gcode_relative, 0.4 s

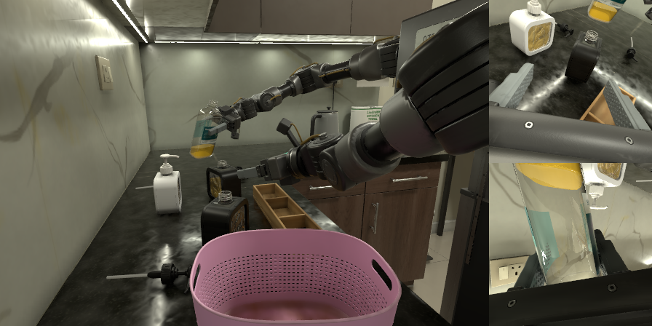R 677 -376 218, 76 60 -25, -65 67 -35, 54. L 548 -70 146, 57 -76 -30, -80 -61 2, 90. Camera 651 585 331, -11 -96 -25, -99 12 -3

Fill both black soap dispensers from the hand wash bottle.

T1 G91 G1 X-2.2 Y-81.5 Z-44.6 A7.3 B8.6 C-1.4 S43.7
T2 G91 G1 X25.1 Y-64.9 Z-47.7 A4.6 B2.2 C-5.9 S90.3
